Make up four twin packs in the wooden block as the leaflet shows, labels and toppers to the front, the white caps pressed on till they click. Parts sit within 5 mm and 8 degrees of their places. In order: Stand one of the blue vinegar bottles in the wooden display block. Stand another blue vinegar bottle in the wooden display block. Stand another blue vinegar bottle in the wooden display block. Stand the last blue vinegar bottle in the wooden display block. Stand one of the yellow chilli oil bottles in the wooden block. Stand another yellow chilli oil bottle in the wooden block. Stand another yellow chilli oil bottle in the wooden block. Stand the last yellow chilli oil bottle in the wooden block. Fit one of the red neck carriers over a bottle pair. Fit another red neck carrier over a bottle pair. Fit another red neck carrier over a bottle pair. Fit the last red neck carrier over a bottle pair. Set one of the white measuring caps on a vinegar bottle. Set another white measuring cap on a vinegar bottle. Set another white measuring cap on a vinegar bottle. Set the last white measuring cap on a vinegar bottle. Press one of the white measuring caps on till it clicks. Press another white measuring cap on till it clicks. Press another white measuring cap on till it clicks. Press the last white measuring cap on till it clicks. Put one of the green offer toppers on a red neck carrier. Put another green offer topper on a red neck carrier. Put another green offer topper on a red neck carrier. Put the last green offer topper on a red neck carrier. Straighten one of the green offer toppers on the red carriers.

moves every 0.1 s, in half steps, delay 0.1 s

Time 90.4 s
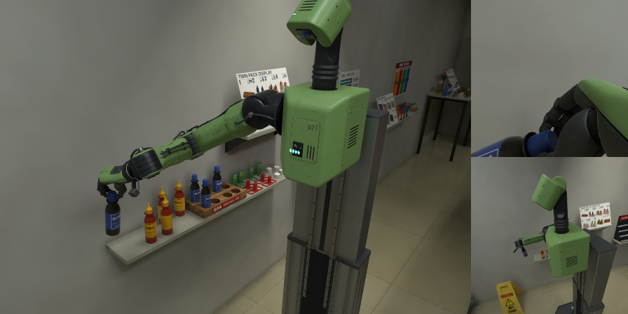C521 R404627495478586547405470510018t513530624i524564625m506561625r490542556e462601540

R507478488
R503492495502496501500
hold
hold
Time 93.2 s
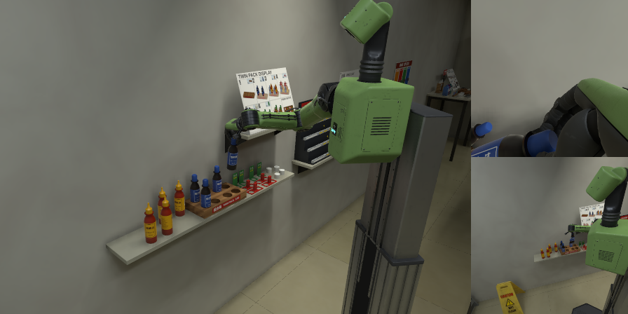C521 R500623624512585552434468568018t515530624i524565625m506562625r490543555e573599621

B549498457
B545498460
R504498501 B533499471
B516500485
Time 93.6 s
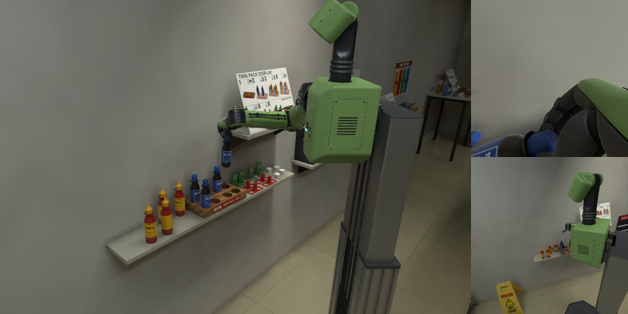C521 R492624634519584550441469574018t514530624i524565625m506562625r490543555e567599622

R511494496
hold
hold
hold
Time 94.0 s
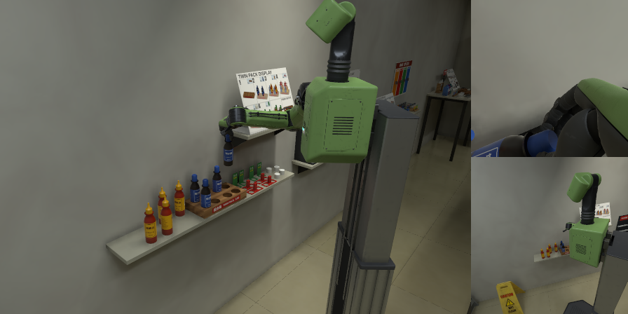C521 R495623636519584550442469575018t514530624i524565625m506562625r490543555e566599623

hold
hold
hold
R504496499
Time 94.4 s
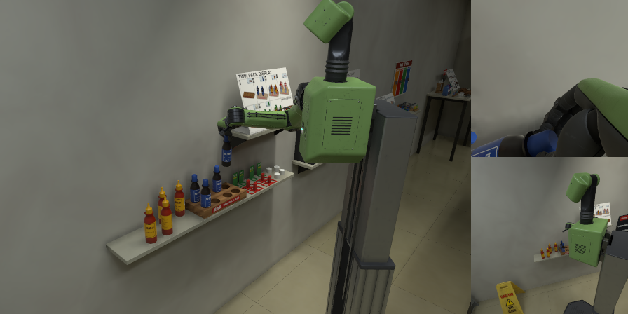C521 R493624636520584550442469575018t514530624i524565625m506562625r490543555e566599623

hold
hold
R497522493493504498500
R499548485484506497500
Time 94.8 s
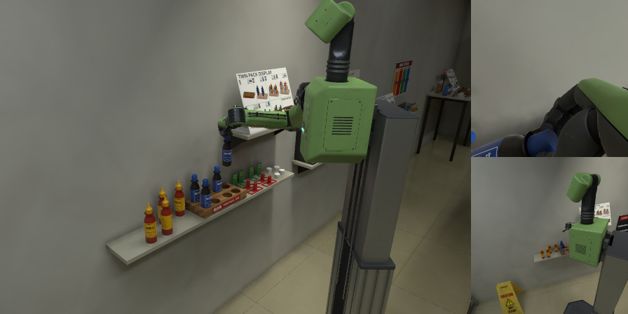C521 R493624635520584550442469575018t514530624i524565625m506562625r490543555e566599623

R501576480480506497500t502515496i498489497m500496499
R502588482480502497500
R505596490486490497500
R509592501493478498500
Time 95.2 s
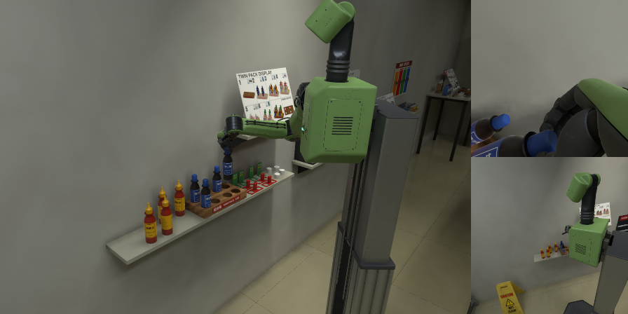C521 R493640632523590537443481580018t515530624i524565625m506562625r490543555e566609617

R510574509498468501500
R507552512501464504500
R505534513503462503500
R503526514503462503500
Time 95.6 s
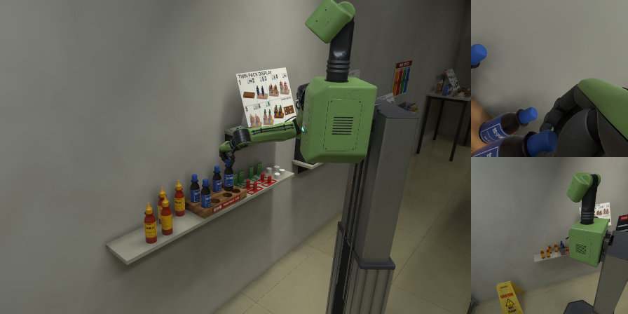C521 R495655634514590541427482565018t515530624i523565625m506562625r490543555e576606618

R500518513501462502500
R498514511498462501500
R497510514497464499500
R495508515494470496500
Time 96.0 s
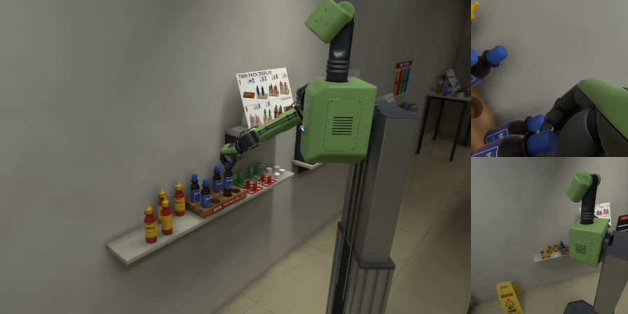C521 R494659638502590543412481543018t515530624i523565625m506562625r490543555e580589627

R496510512492478496500
R499514509493486498500
R500510506496494500500
hold
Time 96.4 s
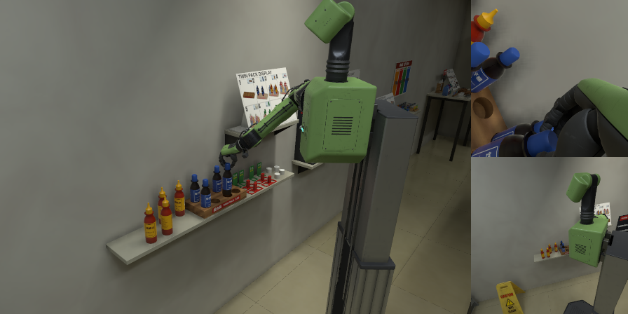C521 R493661640498592539406485531018t515530624i523565625m506562625r490543555e574575632

hold
hold
hold
hold
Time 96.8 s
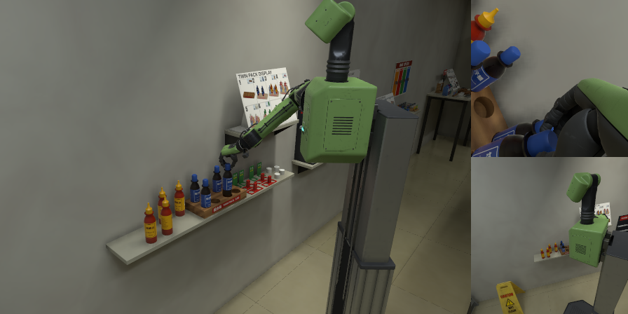C521 R493662640498592539406485530018t515530624i523565625m506562625r490543555e574575632

R503504497
R504508494
R505512496
R502512499
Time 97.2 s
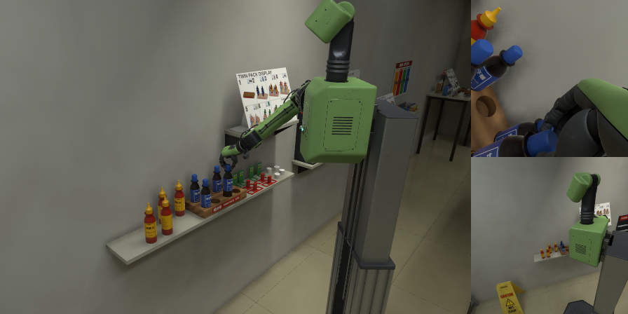C521 R494663640498592539406485531018t515530624i523565625m506562625r490543555e576578631

R498516501498496501500
R498518501
R498518501500494500500
R498518501500494500500
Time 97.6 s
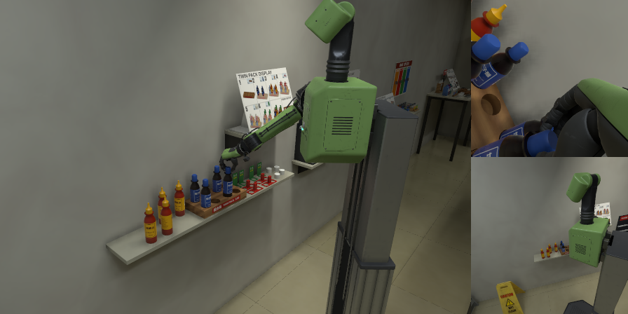C521 R494667640497593538405485529018t515530624i523565625m506562625r490543555e580584629

R496518501
R498516501500498500500
R497510499500498500500
hold
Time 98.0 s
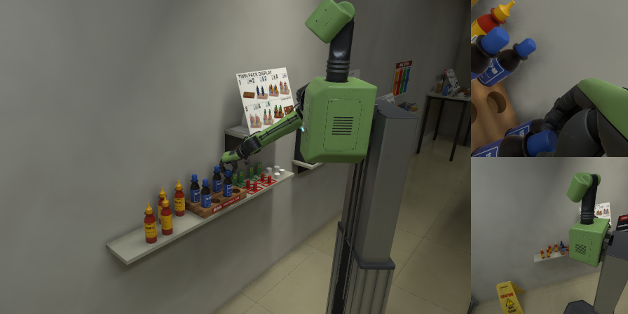C521 R494670641496593538405486526018t515530624i523565625m506562625r490543555e582591626

hold
hold
R500502500t501507498i499494498m500498499
Rt500499500i500499500m500499500
R500502500t500498500i500502500m500502500
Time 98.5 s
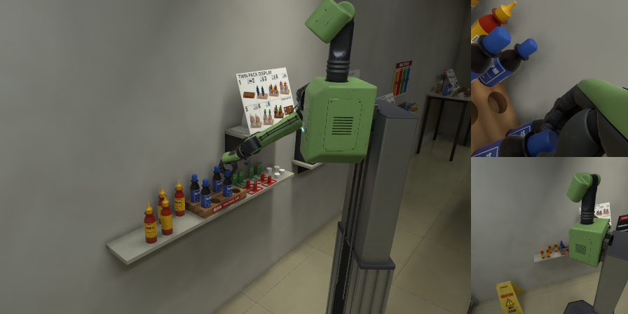C521 R493671640496593538404485526019t514530624i523565625m506562625r490543555e582592625

Rt500497500i500503500m500503500
Rt500497500i500504500m500504500
R500498500t500493500i500508500m500510500r500499503
R499484498t501492500i500509500m500511500r500499505
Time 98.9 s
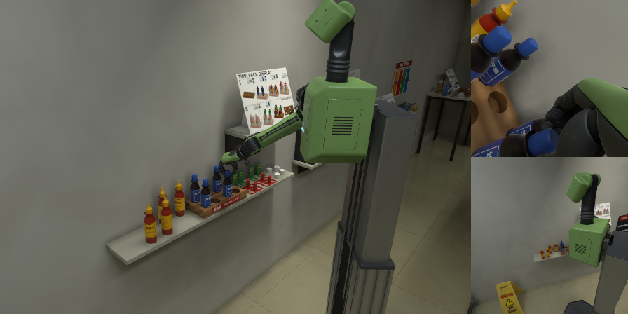C521 R493671640496593538404485526026t514526624i524569626m506565626r490543555e583592625

R501468497t501493500i500505500r500499505
R500460500501502497500r500499505
R500462504502508499500r500499505
R496468517500518504500r500499505
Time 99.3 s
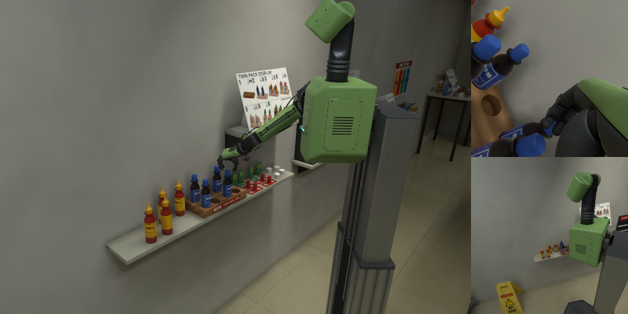C521 R493665641497592538405486527042t515519624i524576626m506576626r490542562e579583629

R493474528496528512500r500499503
R491480527494532517500r500499502
R490486519491532521500
R490492512489530521500
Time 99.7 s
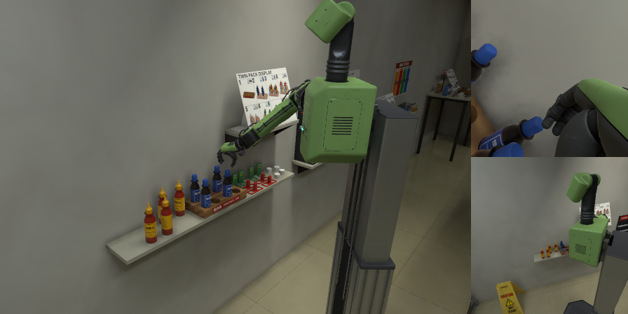C521 R492660645495593536413478545042t515518624i524575626m506576626r490540566e574576631

R488494509487530522500
R485494506487530522500
R485494506489530521500
R486494503489530521500
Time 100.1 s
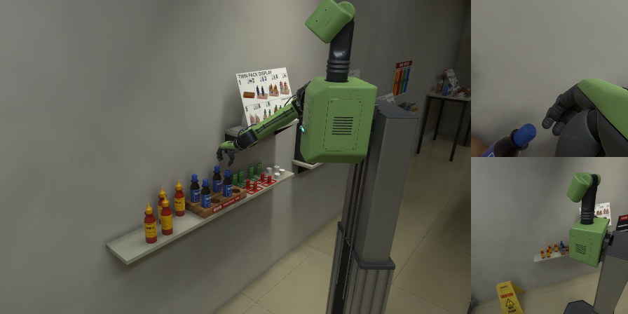C521 R489659647487595529430471565042t515518624i524575626m506576626r490540566e577583629

R485494501488532519500
R485494499488532519500
R485494499488532519500
R485492499487534518500
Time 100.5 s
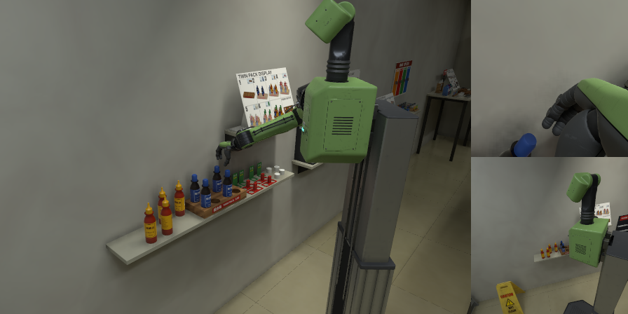C521 R486658647480595524451469582042t515518624i524575626m506576626r490540566e578593625

R487492499489534517500
R489492498489532515500
R489494498490530512500
R490496497491526510500
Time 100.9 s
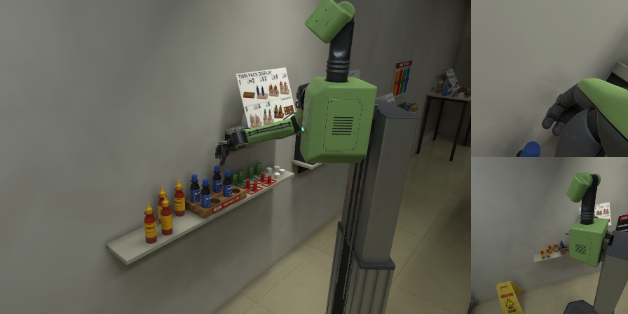C521 R483657646474594521476472593042t515518624i524575626m506576626r490540566e575603621

R492496496493520509500
hold
R500498500498504501500
R500498500
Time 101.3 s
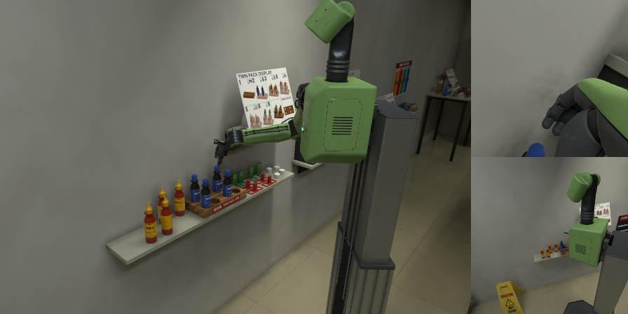C521 R481656646472594520488475596042t515518624i524575626m506576626r490540566e572607618

R500498500500500500500
B500500501
B498500506
B495500516
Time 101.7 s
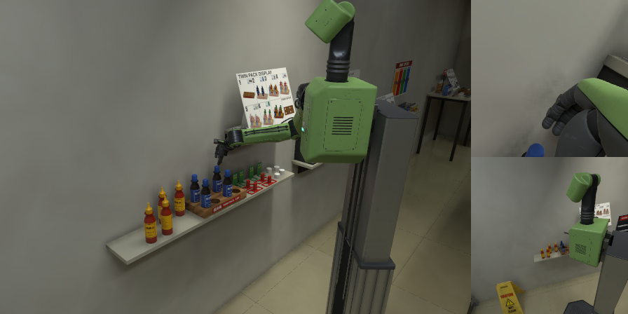C521 R481656646472594521489475596042t515518624i524575626m506576626r490540566e572608618

B491500528
R499498498 B487500541
R499498496 B483499551
B480499561
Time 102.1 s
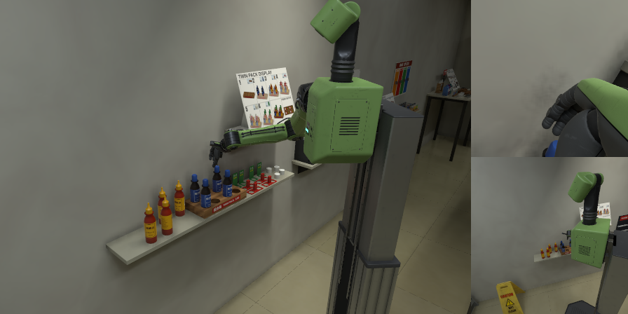C521 R474656636470594518480475595042t515518624i524575626m506576626r490540566e568608616

B478499568
R500500498 B476498575
B474498581
B473498584
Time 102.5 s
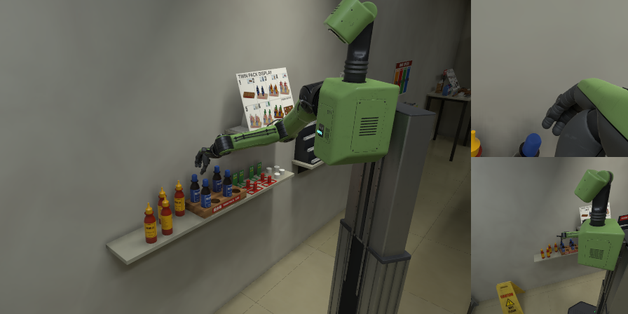C521 R460656612467594512462476589042t515518624i524575626m506576626r490540566e556608612

B473498584
B473497585
B473497582
B475498576
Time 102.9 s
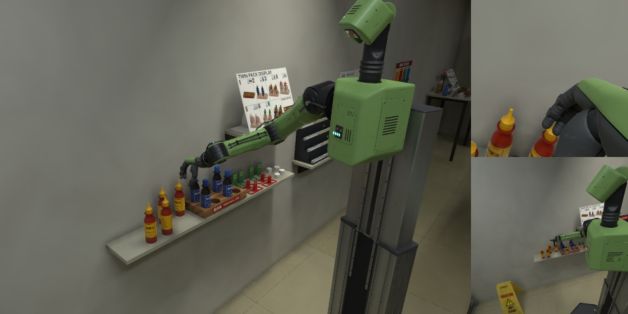C521 R449656580466594504442476578042t515518624i524575626m506576626r490540566e543608603

B477498569
B479498563
B482498554
R500500500 B486499542
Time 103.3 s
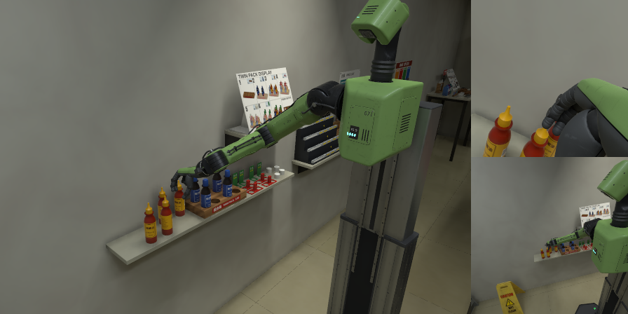C521 R447656552466594497428476565042t515518624i524575626m506576626r490540566e534608592

R499500502 B489499531
B493499520
B497499509
R501500503
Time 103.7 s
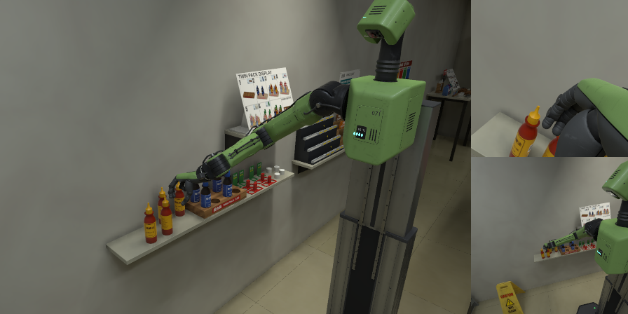C521 R447656541466594494423475558042t515518624i524575626m506576626r490540566e530608587

hold
R500500500
hold
hold
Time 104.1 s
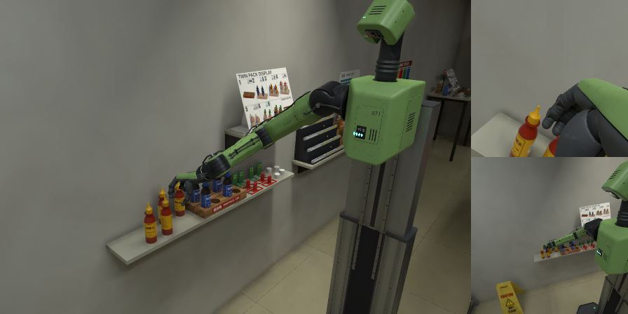C521 R447656542466594494423475558042t515518624i524575626m506576626r490540566e530607587

R495510515497508501500 B500500500
R487524531493516501500
R482536551490524502500
R480540564489530504500
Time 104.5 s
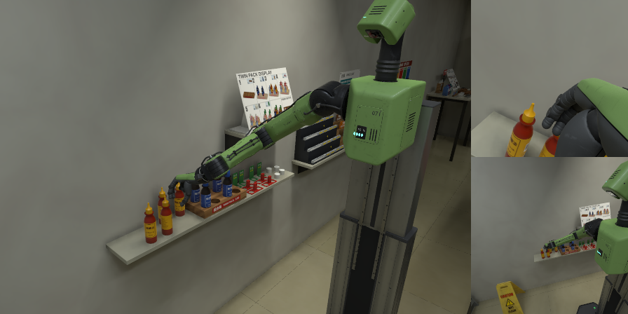C521 R445659546465593494427477565042t515518624i524575626m506576626r490540566e530608587

R484536574490534506500
R489530577492536507500
R490522575491536509500
R487514569490534511500
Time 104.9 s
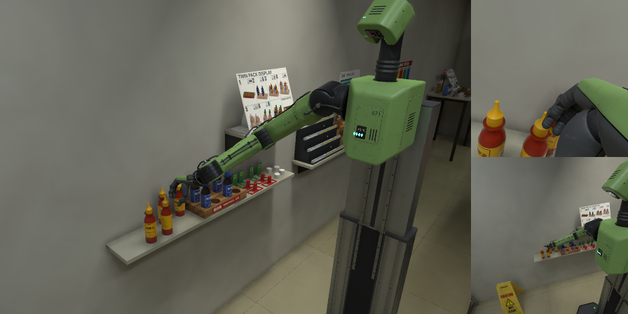C521 R442666561460591496446480582042t515518624i524575626m506576626r490540566e531608587

R475508552488528512500
R464506534485520513500
R466506515485512513500
R474504503487506509500
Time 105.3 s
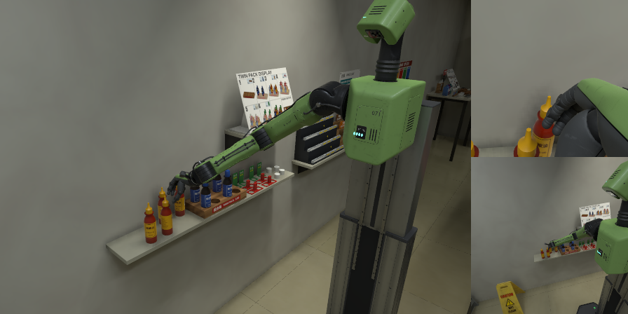C521 R436669571451587496464484592042t515518624i524575626m506576626r490540566e530608586

R487500498493502505500
hold
hold
hold
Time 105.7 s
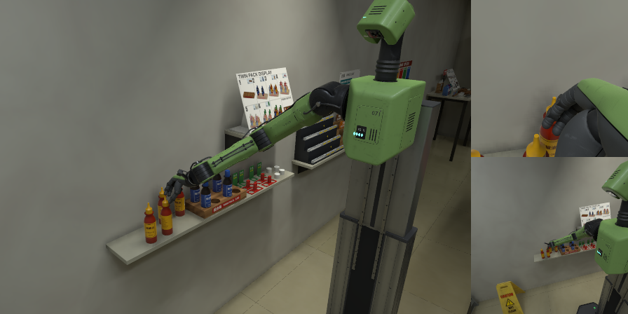C521 R433669571448585492466488593042t515518624i524575626m506576626r490540566e529609584

R489514499496500498500t500504500i500495500m500495500
R481528498495500496500
R482528496495498496500t500504500i500494500m500494500
R488520497497498496500t500504500i500494500m500494500
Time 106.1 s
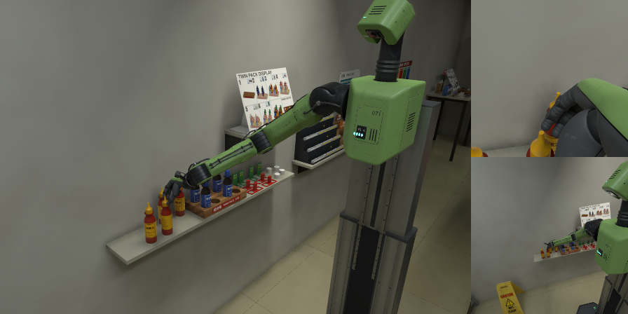C521 R431673570450586490465490593035t515522624i524571626m506571626r490540566e528611582

R495510497i500494500m500494500
Rt500503500i500494500m500494500
Rt500504500i500494500m500494500
Rt500504500i500494499m500499499
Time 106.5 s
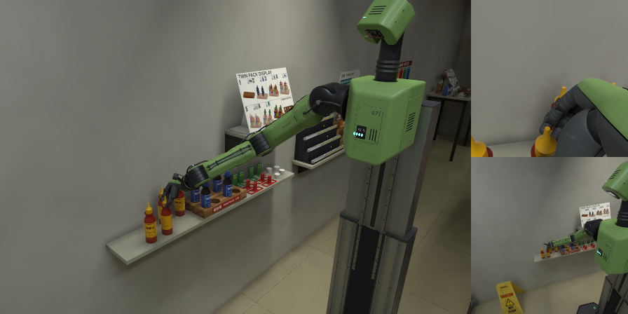C521 R430675570451586489465492593025t515525624i524564626m506565626r490540566e527613579

Rt500499500i500494499
Rt500505499i499497499m500496498r500500499
Rt501511497i499495498m500494498r500500497
Rt501510498i499497499m500495499
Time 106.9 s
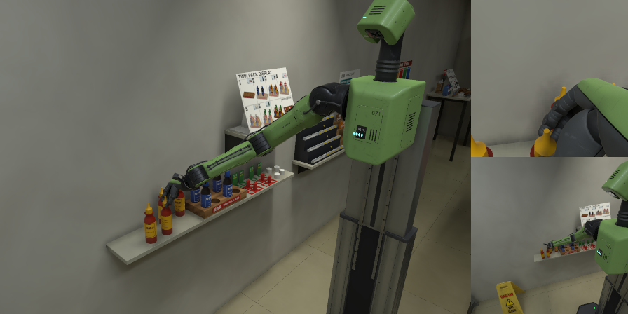C521 R430675570451586489465492593023t515525624i524561625m506563625r490540566e528613579

R500500500t501511498i499496499m500495499r500500497
R501498498t501511498m500494499r500500497
R503486495502504501500i499494499m500494498
R506472487503508499500i499494498m500493497r500500497
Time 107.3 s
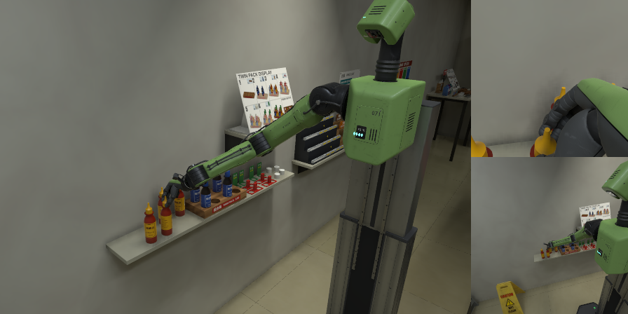C521 R430674570451586489465491593021t515527624i524562626m506563626r490540562e528612579

R516458472505508498500t501513497i499491497m500493497r500500497
R527448458507508495500
R534434448510508494500t502516496m500493498r500501497
R537422442509508495500t502517495m499492497
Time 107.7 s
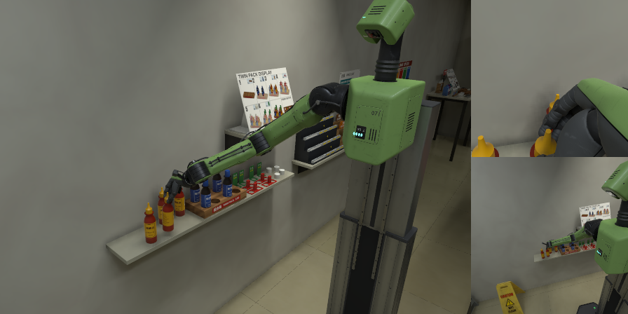C521 R434666564452588496471488595020t515526624i524561625m506561625r490540558e527612579

R535412441508502497500
R531408449510496498500r500501499
R530402461516488499500
R530400475522482500500
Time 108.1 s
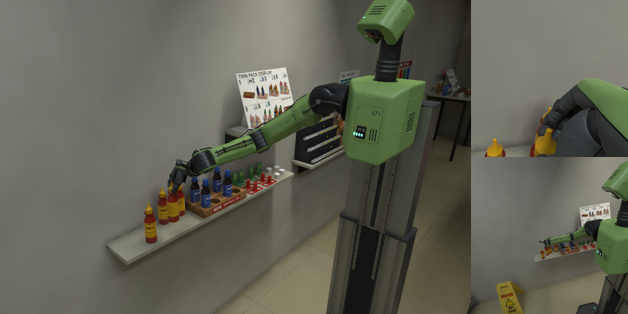C521 R441648553454589503470482594019t515527624i524561625m506561625r490542556e525610579

R528404489527480500500t502516496i499491498r500501499
R524412496528482498500
R520430501524488496500
R515448501519492498500
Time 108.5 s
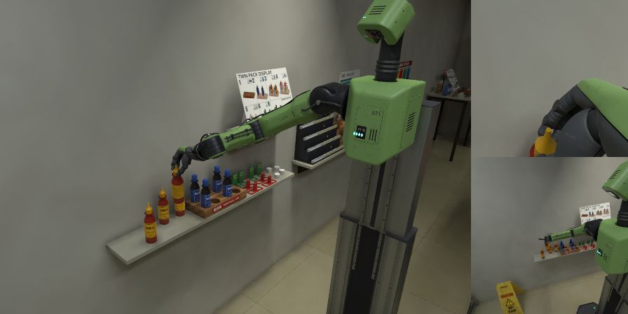C521 R446628551454588513458466584019t516527624i524561626m506561625r490543555e522601584

R508472502512494499500
hold
R502498501
hold
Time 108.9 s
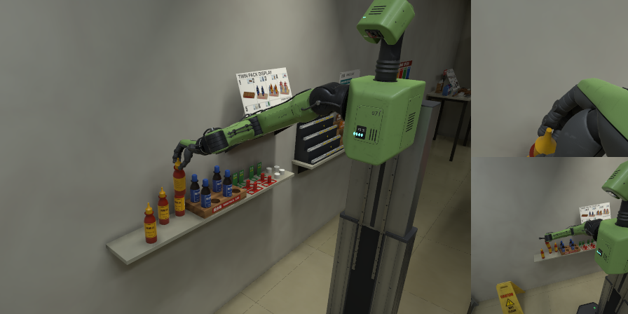C521 R448624552454587518455460580019t516527624i525561626m506561625r490543555e520597586

hold
B502500494
B506500483
B511500470
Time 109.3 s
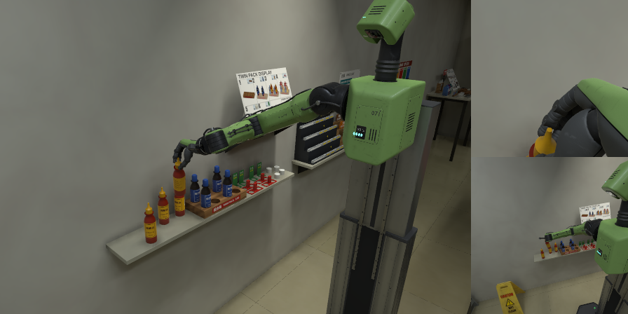C521 R448623553454587518456460581019t516527624i525561626m506561625r490543555e520597586

B515499458
B519499448
R499500502 B522499440
R501498503500502500500 B525499433
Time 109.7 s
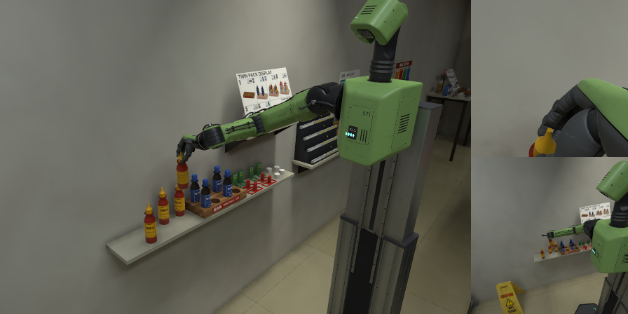C521 R449624571457587524467460586019t516527624i525561626m506561625r490543555e524597594

B527498426
B529498421
B529498420
B529498421
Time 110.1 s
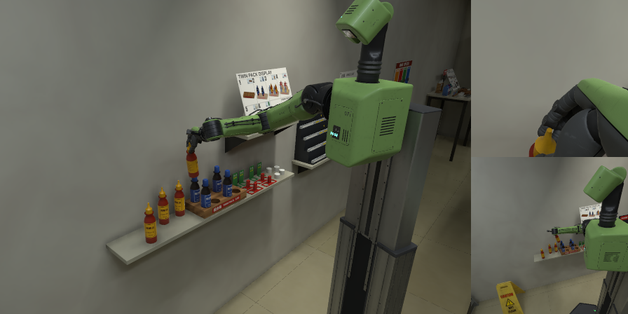C521 R455624600463587533487460591019t516527624i525561626m506561625r490543555e533597605

B528498422
B527498426
B525498432
B522498439
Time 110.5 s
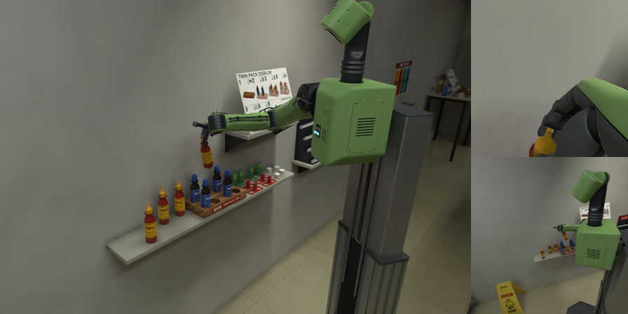C521 R468624627472587540508460591019t516527624i525561626m506561625r490543555e545597615

Rt500517496i498491497 B518499449
B515499460
B511499471
R501496498 B506499482
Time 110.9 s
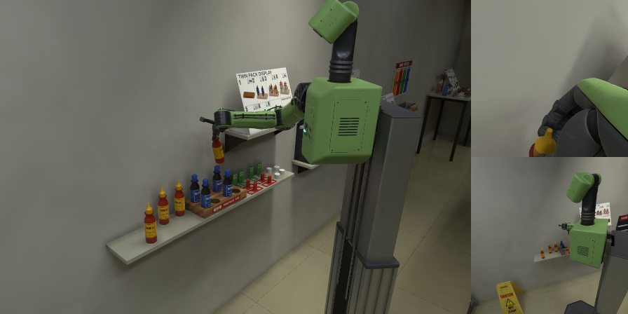C521 R479624643477587544521460589019t515527625i524561626m506561625r490543555e555597620

R499496496500498500500
hold
hold
hold
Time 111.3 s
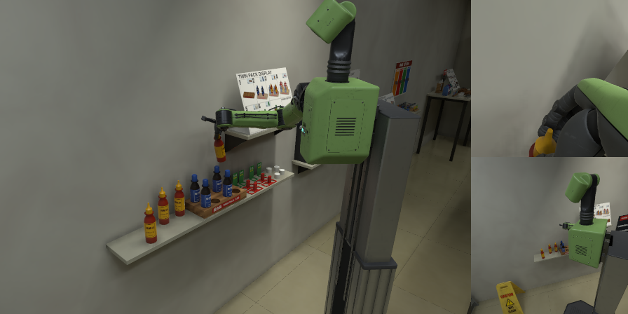C521 R480623645478587544522460589019t515527625i524561626m506561625r490543555e557597621

hold
R492502500495506506500
R487504504491512513500
R483508513490520516500
